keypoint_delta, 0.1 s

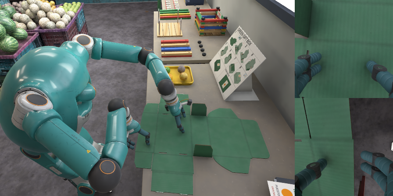R -65 781 637, 32 95 -3, -94 33 11, 59, tips 0 -38 145, 12 37 146, -12 38 147. L 141 768 751, 36 93 1, -9 5 -99, 79, tips 0 49 145, 12 -47 147, -12 -48 147. Base. Camera 790, -2 63 78, 100 4 0

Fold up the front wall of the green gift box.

R502500499505499501496501501t500500500i500500500m500500499 L500508502499499493500501502t500502500i500500500m500501501 B500500500
